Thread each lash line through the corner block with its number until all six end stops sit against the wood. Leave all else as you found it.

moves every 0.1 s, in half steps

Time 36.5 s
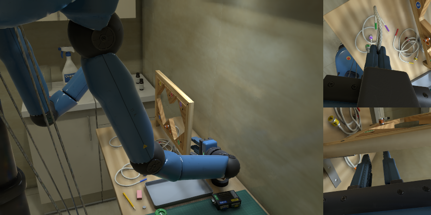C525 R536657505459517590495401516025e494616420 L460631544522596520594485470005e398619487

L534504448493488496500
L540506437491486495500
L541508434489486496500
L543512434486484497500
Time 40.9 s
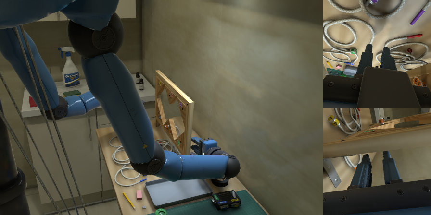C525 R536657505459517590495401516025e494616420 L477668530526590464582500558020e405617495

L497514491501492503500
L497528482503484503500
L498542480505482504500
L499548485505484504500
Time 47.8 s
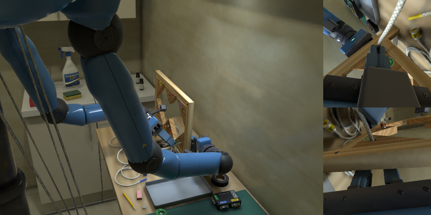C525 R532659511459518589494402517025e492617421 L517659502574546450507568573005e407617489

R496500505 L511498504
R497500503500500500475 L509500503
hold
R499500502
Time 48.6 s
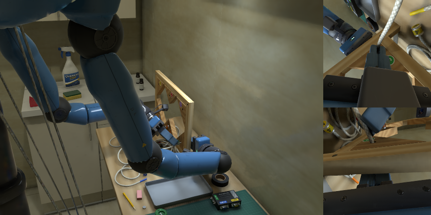C525 R531659512459518589494402517005e492617421 L519659503574546450507568573005e409617490

hold
hold
hold
hold
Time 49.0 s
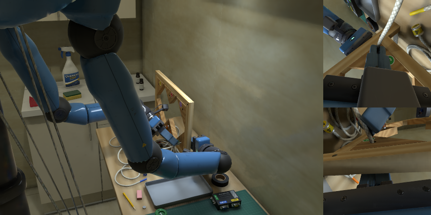C525 R531659512459518589494402517005e492617421 L519659503574546450507568573005e409617490

hold
hold
L500500500500500500515
hold
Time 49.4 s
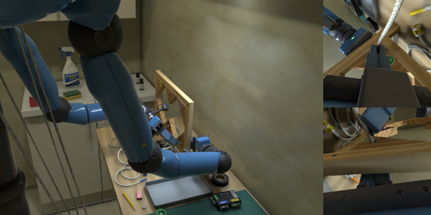C525 R531659512459518589494402517005e492617421 L519659503574546450507568573005e409617490

hold
hold
hold
hold
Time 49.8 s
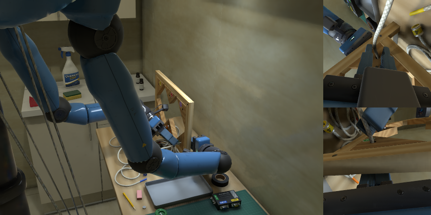C525 R531659512459518589494402517005e492617421 L519659503574546450507568573020e409617490

R502500501 L497498501
R506500502 L494494504
R513500504 L489488509
R521500507 L479478512
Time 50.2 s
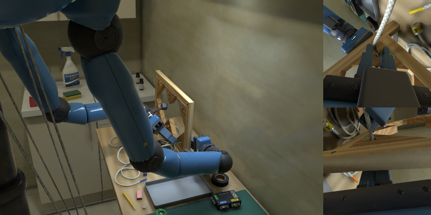C525 R532659513459518589494402517005e494616422 L518657504574546451507568573020e408617490

R531498508 L465470524504504499500
R537498504 L447464544511512497500
R544494489500502500500 L434472564522528492500
R553490461500506500500 L430494582535548489500
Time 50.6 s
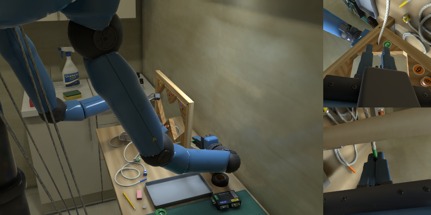C525 R540658513460518590494402517005e501613425 L507651513570549447516561578020e405617492

R558488433498514499500 L434512592542560487500
R557484411497522501500 L439526594544566487500
R551482397496530501500 L444532591544570487500
R548480387492536499500 L449534590542570487500
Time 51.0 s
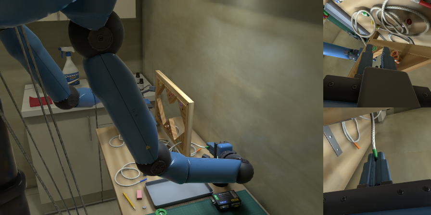C525 R553655494474520595497402520005e496616416 L493656533547562437559531575020e414610509

R544478382489538501500 L449536589542570489500
R541478379487540502500 L449536589541570491500
R541478377485542501500 L452534587539568490500
R541478377483544501500 L455532584537564491500
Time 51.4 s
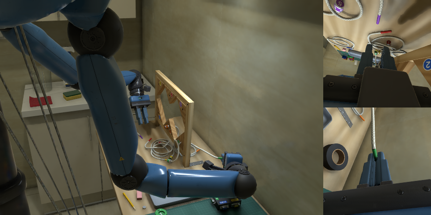C525 R563650468504530595505405530005e481620408 L482664552521577440591506541020e424596526

R540476374483544501500 L464528570532554494500
R539476372483546501500 L475518549523540495500
R539476372481548500500 L487510527513524498500
R539476372481548500500 L494504511506510500500
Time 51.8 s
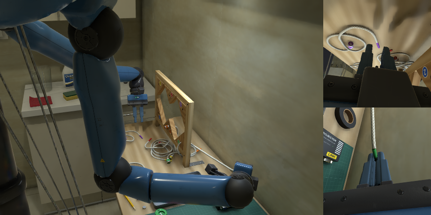C525 R571645440536542583518409539005e472621406 L476668563508586449599498512020e428586534

R539474370480548502500
R538474367480550502500 L500500500502500501500
R539474365479550499500
R536474367479550499500
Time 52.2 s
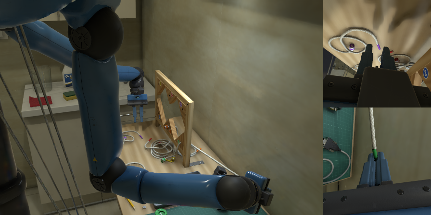C525 R579640411562553558534416542005e470621406 L476668564507586450599498511020e428586534

R534474374481546500500
R529476387484542499500
R522482410485534499500
R514488439490522499500
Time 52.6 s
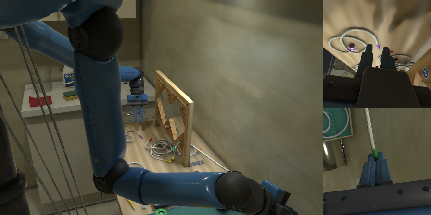C525 R586635387576559529546421540005e473621405 L476668564507586450599498511020e429586534

R510492463494514498500
R504496480498508499500
R501498490498504499500
hold
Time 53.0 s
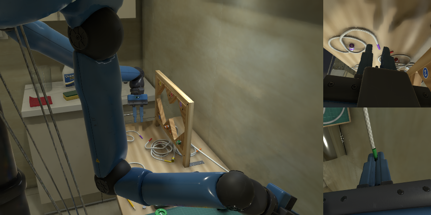C525 R587634381578559522548421538005e473621404 L476668564507586450599498511020e429586534

hold
hold
hold
hold
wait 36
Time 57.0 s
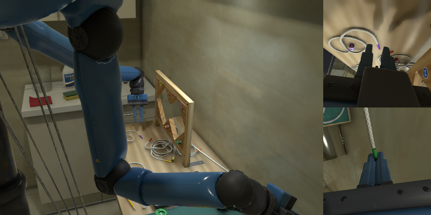C525 R587634381578559522548421539005e473621404 L476668564507586450599498511020e429586534

R496504513501500504500 L499504496501486503500
R489512532502500507500 L498512493503472505500
R482520555501498511500 L496520488504454506500
R477524570500498513500 L496522486507438504500
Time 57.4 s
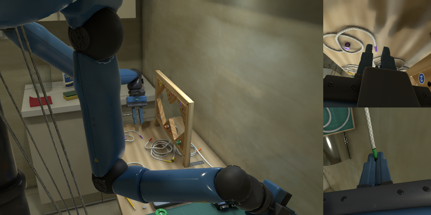C525 R585636388575563522552424538005e471621406 L476671563514588454595501531020e423595527

R472530585501496515500 L493528483509436505500
R465538604503496518500 L492534485509440505500
R461544618502496520500 L496536488508452503500
R459544621502494520500 L498528493504474501500
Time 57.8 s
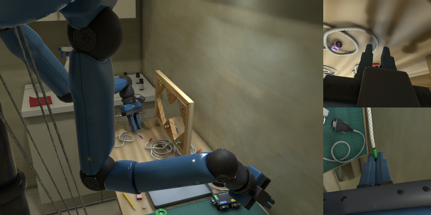C525 R578644410566572524561431539005e462621408 L475678559528591470572500569020e413608514

R458544621501494517500 L501516498502494501480
R455544622501494515500
R455544622502494513500
R453544621503496511500
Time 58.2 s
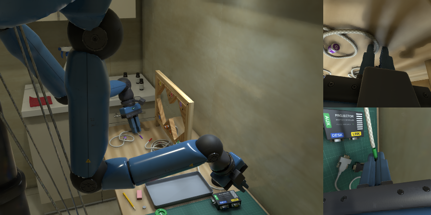C525 R568654437556579526567439542005e458620405 L475679559529591471570500571007e412609513

R454544620503496509500
R452544619502496507500
R453542615503496505500
R456538606503496505500
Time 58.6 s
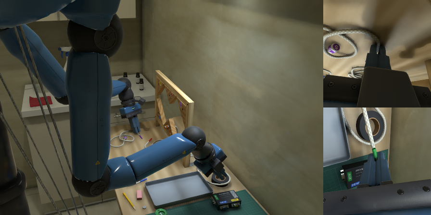C525 R557664462551581528569442543005e461620402 L475679559529591471570500571005e412609513

R465530585503496505520
R480518552
R492508525
R497502509
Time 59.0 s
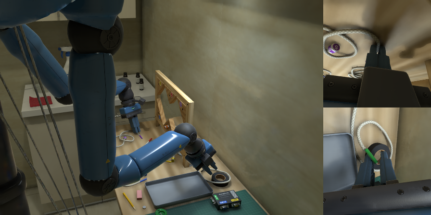C525 R552668475549582530570443543023e464621403 L475679559529591471571500571005e412609513

hold
hold
hold
hold
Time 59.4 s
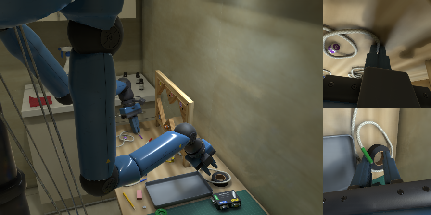C525 R552668475549582530570443543025e464621403 L475679559529591471570500571005e412609513

hold
hold
R496492499 L500496500
R491478495 L499484502
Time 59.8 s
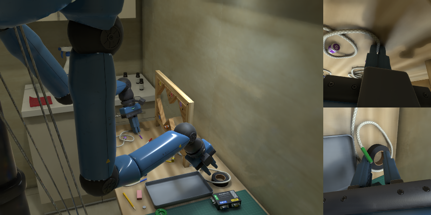C525 R551668475549582530570443543025e464621403 L475679559529591471571500571005e412609513

R480454489 L496458505
R471430486502496501500 L494434504498498499500
R466410499508478501500 L493414496490496499500
R468400519516458501500 L498402480480492497500
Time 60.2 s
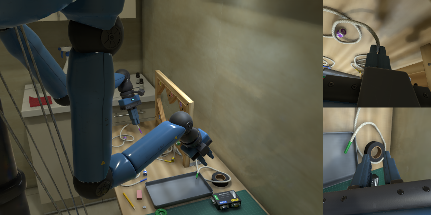C525 R546653474546581536567442546025e461620400 L474666560530590469569502572005e411610512

R481412544525440502500 L513406454459482497500
R495428566532428498500 L528418429437476498500
R503438575538420494500 L539428414423474497500
R502442577542418493500 L546436406416472499500
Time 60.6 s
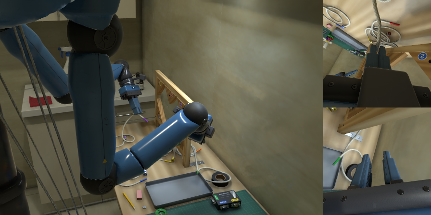C525 R543636486519569570538429559025e466621405 L479647546539571441557531576005e411609514

R499444573545418492500 L547442402415474501500
R492444567547420492500 L547446402413476503500
R481448557546426494500 L547448402411478506500
R474454546544436496500 L549450405413482509500
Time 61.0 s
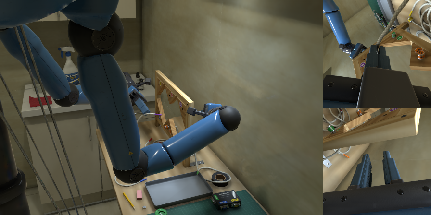C525 R540625501474541587501410543025e486619415 L490635525551526418543575550005e411611510

R477468530532454498500 L547450408412484511500
R482482515520474498500 L546452412412486511500
R489492507509488499500 L542456419418490513500
R496496501 L536462430427494511500
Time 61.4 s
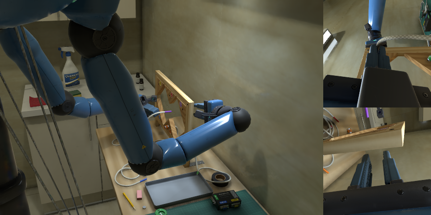C525 R537620505454527584492404526025e493617419 L500625506559478422533594499005e410615499

L527474450446496509500
L518486470466498506500
L508494488484498503500
hold
